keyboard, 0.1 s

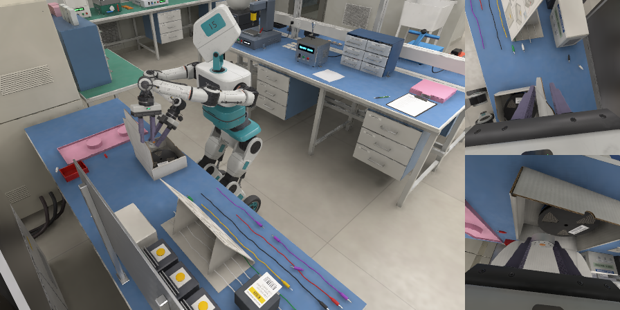R -445 1001 1381, -55 64 -54, 71 1 -71, 58. L -403 827 1162, -7 95 -29, -79 -23 -57, 38. Base. Camera 1909, 0 62 78, 100 0 0

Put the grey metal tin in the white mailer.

R> d6 f13 s10 x10
